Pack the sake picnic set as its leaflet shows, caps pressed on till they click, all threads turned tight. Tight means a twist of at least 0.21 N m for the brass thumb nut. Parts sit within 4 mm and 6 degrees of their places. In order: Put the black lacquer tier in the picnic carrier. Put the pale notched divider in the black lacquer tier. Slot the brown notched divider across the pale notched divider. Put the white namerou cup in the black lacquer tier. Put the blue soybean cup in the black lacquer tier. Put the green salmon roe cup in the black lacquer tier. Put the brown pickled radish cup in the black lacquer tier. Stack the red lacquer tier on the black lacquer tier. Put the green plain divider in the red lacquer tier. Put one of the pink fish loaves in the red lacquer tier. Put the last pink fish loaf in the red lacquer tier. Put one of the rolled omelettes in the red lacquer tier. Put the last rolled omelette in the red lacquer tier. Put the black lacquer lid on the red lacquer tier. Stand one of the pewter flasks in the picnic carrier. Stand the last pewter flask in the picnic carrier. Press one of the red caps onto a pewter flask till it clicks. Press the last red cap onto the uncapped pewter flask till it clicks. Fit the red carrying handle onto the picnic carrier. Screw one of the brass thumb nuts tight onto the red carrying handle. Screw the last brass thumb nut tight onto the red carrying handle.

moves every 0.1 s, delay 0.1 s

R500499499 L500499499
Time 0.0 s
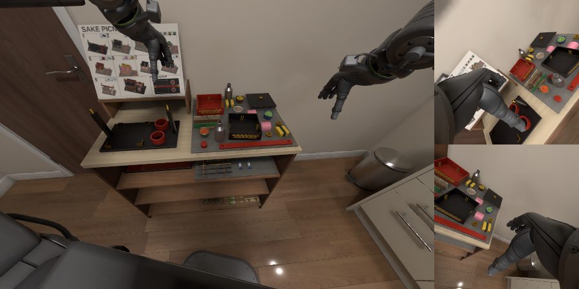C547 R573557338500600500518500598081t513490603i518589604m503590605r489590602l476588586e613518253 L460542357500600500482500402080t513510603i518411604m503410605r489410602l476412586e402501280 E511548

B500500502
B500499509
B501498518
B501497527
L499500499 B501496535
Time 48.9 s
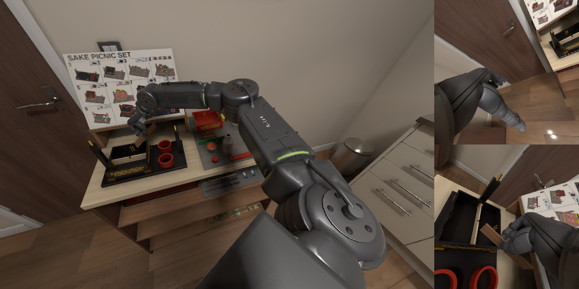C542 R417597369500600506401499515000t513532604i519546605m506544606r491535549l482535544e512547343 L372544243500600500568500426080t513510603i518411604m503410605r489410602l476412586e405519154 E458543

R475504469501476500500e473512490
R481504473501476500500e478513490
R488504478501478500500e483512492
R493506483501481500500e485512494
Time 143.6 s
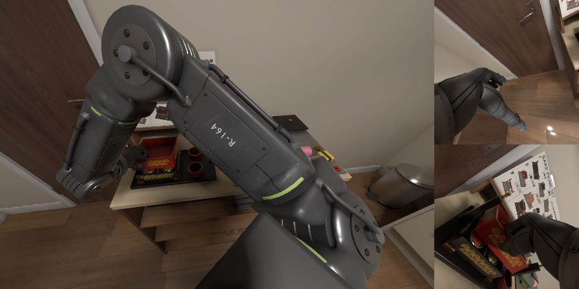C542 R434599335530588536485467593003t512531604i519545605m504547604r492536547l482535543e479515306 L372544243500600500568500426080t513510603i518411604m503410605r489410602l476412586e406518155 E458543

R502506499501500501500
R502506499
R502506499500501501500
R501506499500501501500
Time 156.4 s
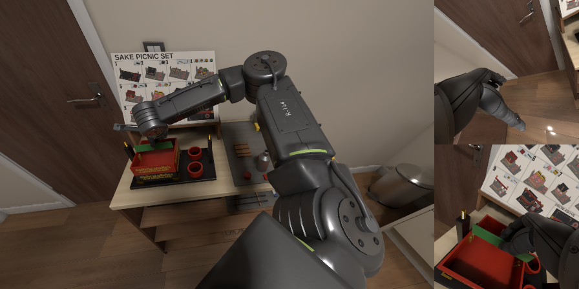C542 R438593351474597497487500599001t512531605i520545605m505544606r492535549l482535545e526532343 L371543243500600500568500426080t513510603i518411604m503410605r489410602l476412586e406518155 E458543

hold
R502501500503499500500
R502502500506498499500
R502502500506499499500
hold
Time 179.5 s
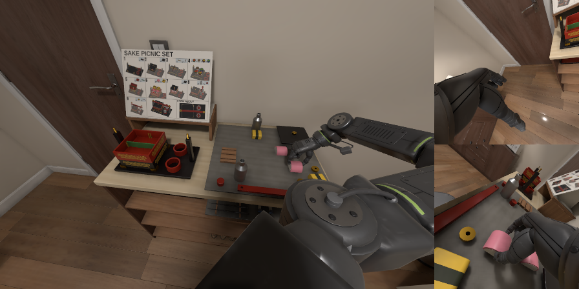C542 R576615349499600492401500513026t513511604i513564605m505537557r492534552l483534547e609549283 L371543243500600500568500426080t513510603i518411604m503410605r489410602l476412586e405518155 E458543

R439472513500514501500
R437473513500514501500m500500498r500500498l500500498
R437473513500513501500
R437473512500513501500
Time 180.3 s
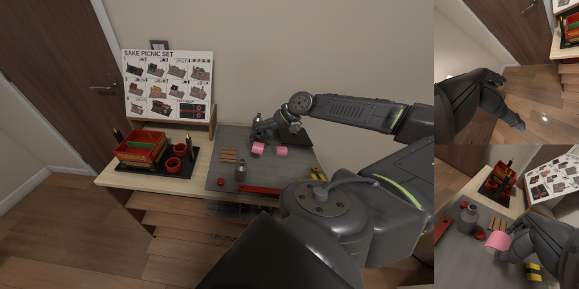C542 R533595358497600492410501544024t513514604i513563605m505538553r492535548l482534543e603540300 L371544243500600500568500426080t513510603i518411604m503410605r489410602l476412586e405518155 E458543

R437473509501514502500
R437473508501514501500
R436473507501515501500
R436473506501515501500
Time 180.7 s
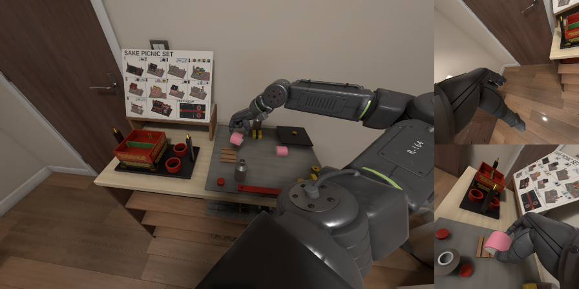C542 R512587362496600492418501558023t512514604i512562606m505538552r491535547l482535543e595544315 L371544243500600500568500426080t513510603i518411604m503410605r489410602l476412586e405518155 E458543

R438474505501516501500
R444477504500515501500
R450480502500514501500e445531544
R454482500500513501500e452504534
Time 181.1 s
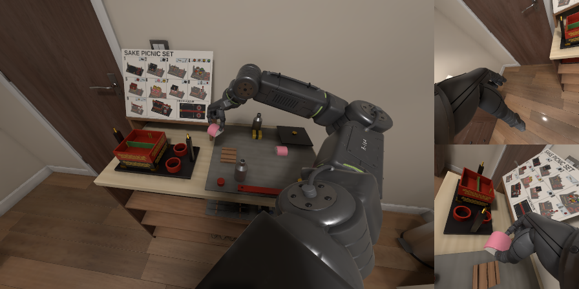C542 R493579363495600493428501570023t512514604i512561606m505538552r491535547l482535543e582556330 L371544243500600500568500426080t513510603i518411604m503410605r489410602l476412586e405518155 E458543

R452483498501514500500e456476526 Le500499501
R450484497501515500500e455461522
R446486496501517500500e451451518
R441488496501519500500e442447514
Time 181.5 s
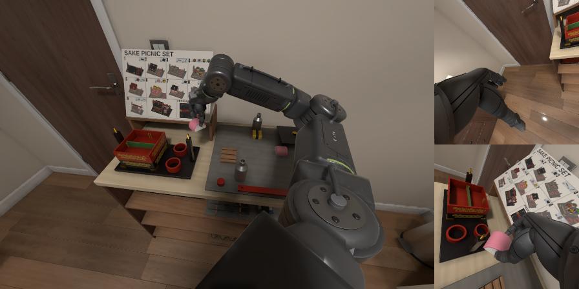C542 R474573363493600494443501582023t512514604i512561606m505538552r491535547l482535542e562550342 L371544243500600500568500426080t513510603i518411604m503410605r489410602l476412586e405518154 E458543

R438493495501521500500e433447509
R435497494501523500500e426450503
R434504492501523500500e421454495
R434510492501523500500e418459487
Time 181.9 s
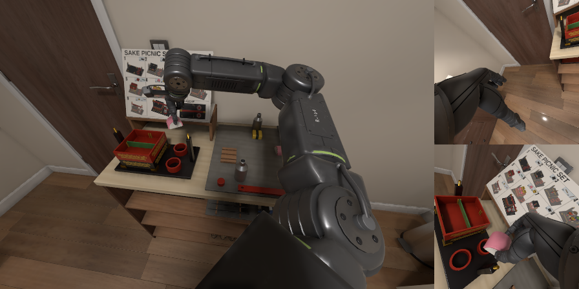C542 R456571362492600496461501592023t512514604i512561606m505538552r491535547l482535542e545536344 L371544243500600500568500426080t513510603i518411604m503410605r489410602l476412586e406518154 E458543

R435516493501522500500e416465479
R436520494501522501500e414473472
R437524495500521501500e413483465
R438527497501522501500e414500462
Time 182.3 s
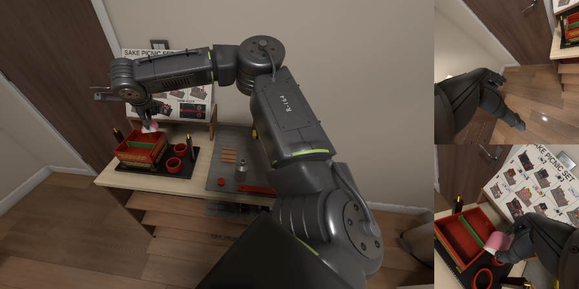C542 R434576360492600498486501599023t512514604i512561606m505538552r491535547l482535542e517524338 L371544243500600500568500426080t513510603i518411604m503410605r489410602l476412586e406518154 E458543

R443529497501519501500e422518465
R450530498501515501500e434531470
R464531498500509501500
R479530499
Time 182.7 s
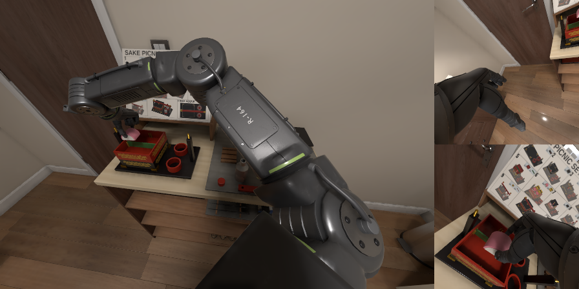C542 R414584359492600501509500600023t512514604i512561606m505538552r491535547l482535542e490526326 L372544243500600500568500426080t513510603i518411604m503410605r489410602l476412586e406518155 E458543

R491524500
R498515500
hold
R501502499500500501500
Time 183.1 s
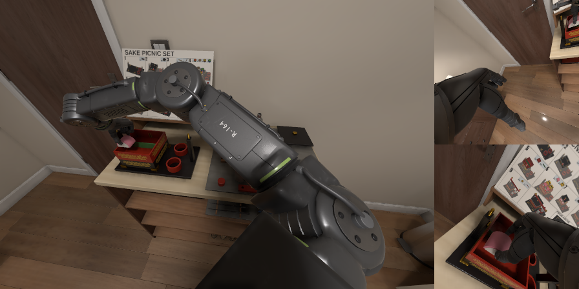C542 R408592359492600501513500599023t512514604i512561606m505538552r491535547l482535542e483533323 L372544243500600500568500426080t513510603i518411604m503410605r489410602l476412586e406518154 E458543

hold
hold
hold
hold
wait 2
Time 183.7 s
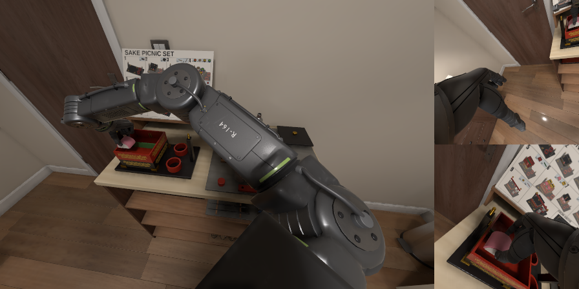C542 R408593359491600501513500599023t512514604i512561606m505538552r491535547l482535542e483534323 L372544243500600500568500426080t513510603i518411604m503410605r489410602l476412586e406518154 E458543

R503499500
hold
R503499501
hold
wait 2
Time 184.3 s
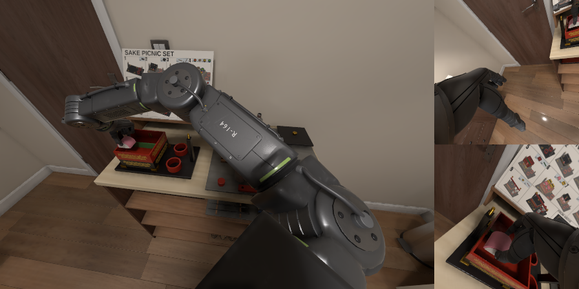C542 R408593359491600501513500599023t512514604i512561606m505538552r491535547l482535542e483534324 L372544243500600500568500426080t513510603i518411604m503410605r489410602l476412586e406518154 E458543

R501507500499500500500
R501515501497500500500
R501521501
R502520500
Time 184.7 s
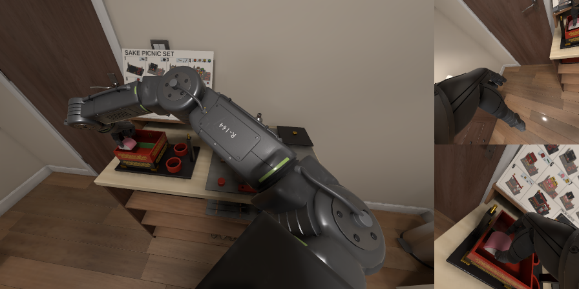C542 R408597359491600499513502599023t512514604i512561606m505538552r491535547l482535542e483536324 L372544243500600500568500426080t513510603i518411604m503410605r489410602l476412586e406518154 E458543

R502514500
hold
R502502499500499500500
hold
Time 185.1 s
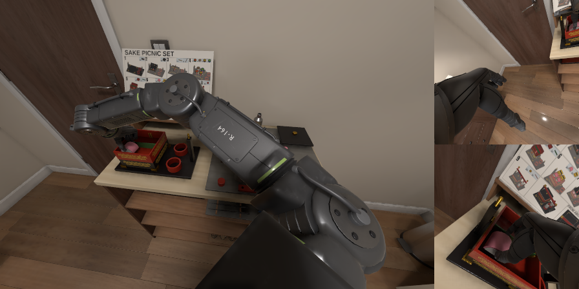C542 R408601359491600499513502599023t512514604i512561606m505538552r491535547l482535542e482538325 L372544243500600500568500426080t513510603i518411604m503410605r489410602l476412586e406518154 E458543

hold
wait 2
R502499499t500507499i501493498
R502499499500501500500t500502500i500498500
Rt500499500i500501500
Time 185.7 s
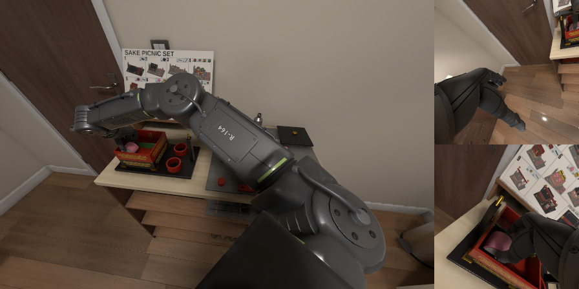C542 R408601359492600499513502599023t512514604i512562605m505538552r491535547l482535542e483538325 L372544243500600500568500426080t513510603i518411604m503410605r489410602l476412586e406518154 E458543

R501499499t500499500i500501500
Rt500498500i500501500
Rt500498500i500502500
Rt500497500i500502500
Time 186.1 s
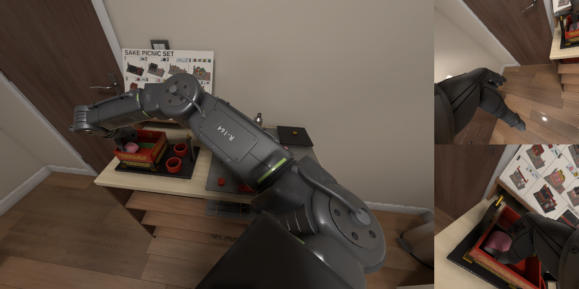C542 R408601359492600499513502599026t512512604i512564606m505538552r491535547l482535542e482538324 L372544243500600500568500426080t513510603i518411604m503410605r489410602l476412586e406518154 E458543

R502497499t501491500i501509500m500499504r500500501l500499503
R503494500t501495500i501504500m500499505
R510487502500499500500t501488500i501507500m500499506r500499505l501498503
R519480505500498500500t500489499m500500505l501499503e518481509
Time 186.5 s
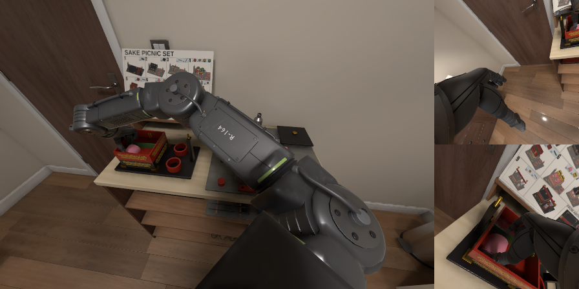C542 R408600359492600499513502599032t513509605i513570606m505537556r491535548l481534545e482538324 L372544242500600500568500426080t513510603i518411604m503410605r489410602l476412586e406518154 E458543

R535475510500492500500t500490499i500503500m500500504r500499502l500500503e537471519
R549475515500486500500t500501500m500500503r500500502l500500503e555468526
R559477518500482500500t500505501m500500502e568472529
R563480519500481500500e574478526
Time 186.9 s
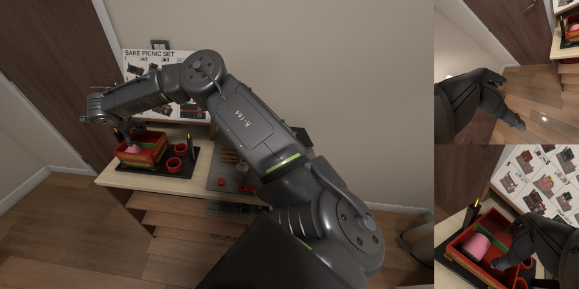C542 R420593363492600499503502600042t513501604i513573606m505537561r491534552l482533548e493529330 L372544243500600500568500426080t513510603i518411604m503410605r489410602l476412586e406518155 E458543

R565482519499481500500r500500502l500500501
R565484519499482500500t500502500e580500521
R566486519499482500500
R566489519500482500500r500500501e581518513
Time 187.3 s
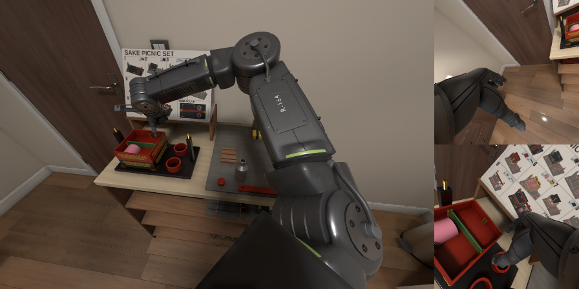C542 R441587369492600497481502598037t513505605i513573606m505537562r491534555l482533550e519523339 L371544243500600500568500426080t513510603i518411604m503410605r489410602l476412586e406518154 E458543

R567492519500481500500l501500500e580524507
R567494519500481500500
R567497518500480500500
R567501516500479500500e570537489
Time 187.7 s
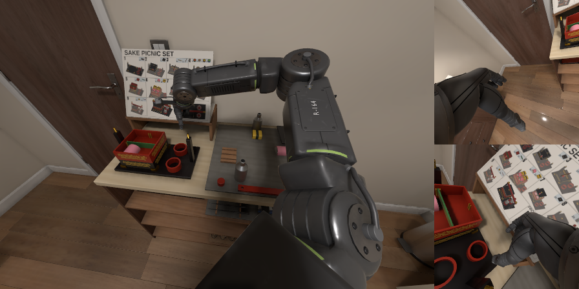C542 R462584376492600495460501592037t513506605i513573606m505537562r491534555l482533550e547530342 L371544243500600500568500426080t513510603i518411604m503410605r489410602l476412586e406518154 E458543

R567505513500478500500
R568509511500478500500
R567512508500478500500
R567514505500478500500
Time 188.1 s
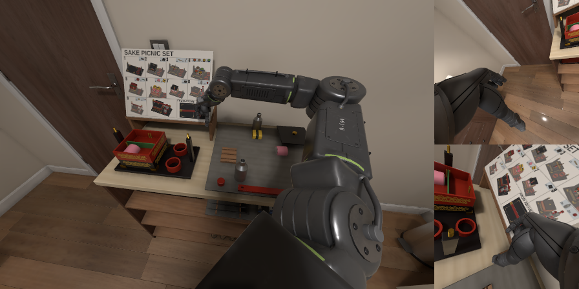C542 R485586380493600493438501579037t513506605i513573606m505537562r491534555l482533550e570543337 L371543243500600500568500426080t513510603i518411604m503410605r489410602l476412586e406518154 E458543

R566516502500478500500
R566517499500478500500
R566518497500479500500
R566518496501480500500
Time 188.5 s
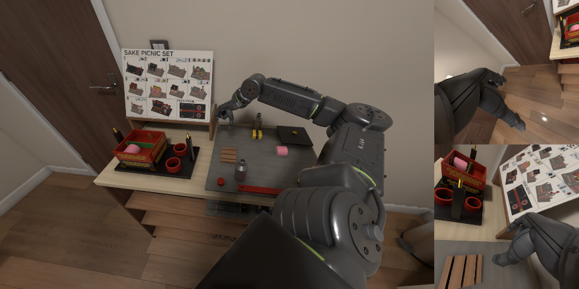C542 R507591381495600492420501561037t513506605i513573606m505537562r491534555l482533550e585555327 L371543243500600500568500426080t513510603i518411604m503410605r489410602l476412586e405518155 E458543

R565517495501481499500
R565517494500481499500
R565516493500481499500
R566515492499482499500e514504479
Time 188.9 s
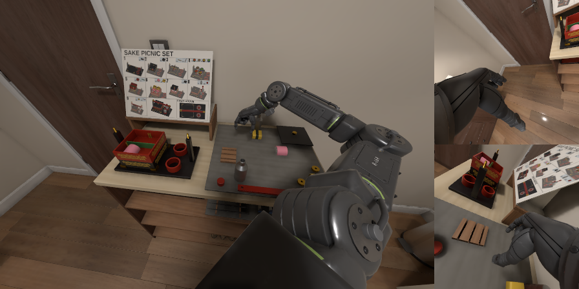C542 R529597380496600492409500541037t513506605i513573606m505537562r492534555l482533550e594564317 L371543243500600500568500426080t513510603i518411604m503410605r489410602l476412586e405518155 E458543

R566514492500482499500e513493482
R566513492500482499500e511485486
R564512493500482499500e507485492
R561511494500482499500e504477498
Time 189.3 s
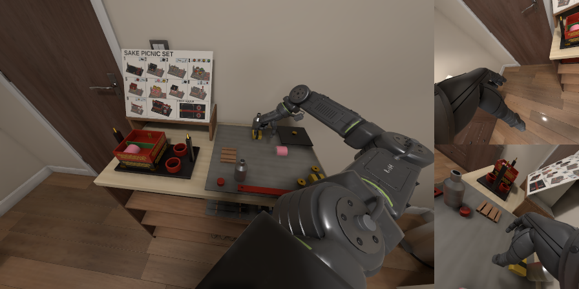C542 R551603378498600492402499521037t513506605i513573606m505537562r491534555l482533550e599565310 L371544243500600500568500426080t513510603i518411604m503410605r489410602l476412586e405518155 E458543

R555512495499485499500e502471502
R550514495500489499500e499469503 Le500500501
R537516497e497475505
R523519498500497499500
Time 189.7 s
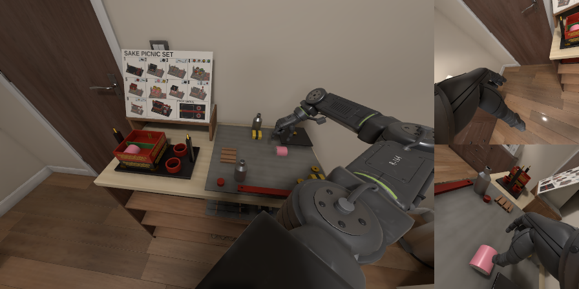C542 R570607376499600492400499505037t513506605i513573606m505537562r491534555l482533550e600557309 L371544243500600500568500426080t513510603i518411604m503410605r489410602l476412586e405518155 E458543

R511517499
hold
hold
R500500498
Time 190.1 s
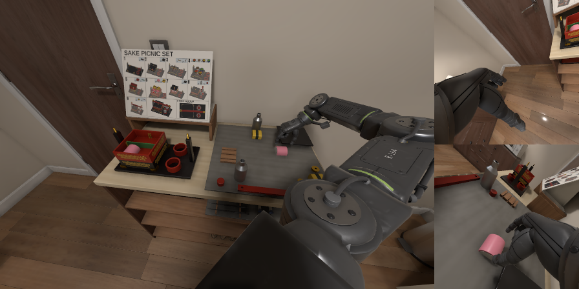C542 R574612376499600491400500504037t513506605i513573606m505537562r491534555l482533550e599553310 L371544243500600500568500426080t513510603i518411604m503410605r489410602l476412586e405518155 E458543

hold
hold
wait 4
R498499498
hold
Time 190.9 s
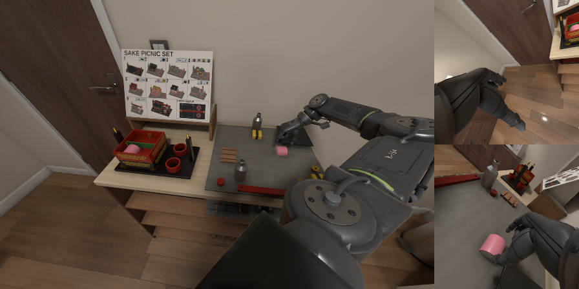C542 R574612376500600491400500504037t513506605i513573606m505537562r492534555l482533550e599553310 L371544243500600500568500426080t513510603i518411604m503410605r489410602l476412586e405518155 E458543

hold
R500499499
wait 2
R501508500
R501516500500501500500
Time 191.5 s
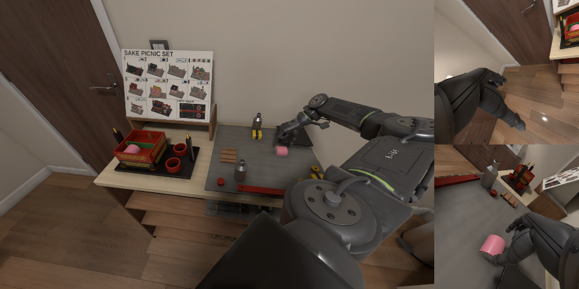C542 R574612376500600491400500504037t513506605i513573606m505537562r491534555l482533550e599553310 L371544243500600500568500426080t513510603i518411604m503410605r489410602l476412586e405518155 E458543

R501520500
R501518500
R500512500
hold
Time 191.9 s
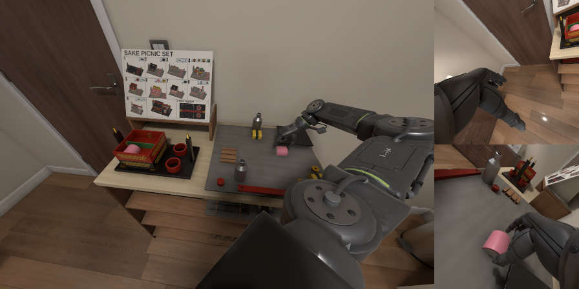C542 R574619376499600491400500505037t513506605i513573606m505537562r491534555l482533550e598554312 L371544243500600500568500426080t513510603i518411604m503410605r489410602l476412586e405518155 E458543

hold
Rt500501500i500499500
Rt500503500i500497500
hold
Rt500503500i500497500
Rt500503500i500496500
Rt500503500
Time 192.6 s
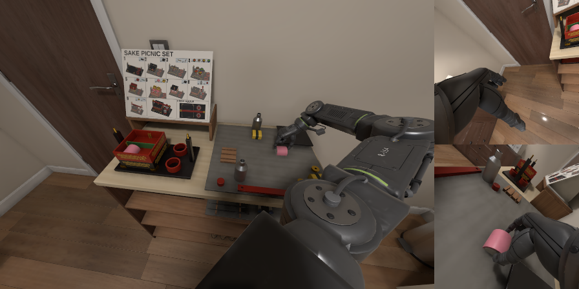C542 R574620376500600491400500505032t513509605i513570606m505537562r491534555l482533550e598554312 L371544243500600500568500426080t513510603i518411604m503410605r489410602l476412586e405518155 E458543

Rt500504500i500496500
Ri500499500
Rt500501500i500498500
Rt500505499i500493499m500500499r500500499l500500499
R499497499t500508499i501490499m500500497r500500498l500500498
R494485499i501491499
R486471499500502500500t500510499i501491499m500500497r500500498l501500498
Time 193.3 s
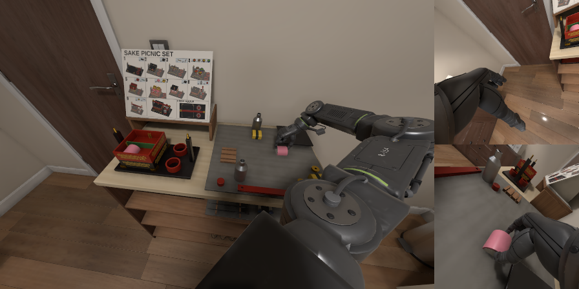C542 R574619376500600491400500505027t513511604i513566605m505537560r492534554l482533549e598554312 L371544243500600500568500426080t513510603i518411604m503410605r489410602l476412586e405518155 E458543

R471463499500509500500t500511499i500491499m500500497r500500498l501500498
R458461499500516500500r500500498
R448463498500520500500m500500497r500500498l500500498
R442465498500521501500
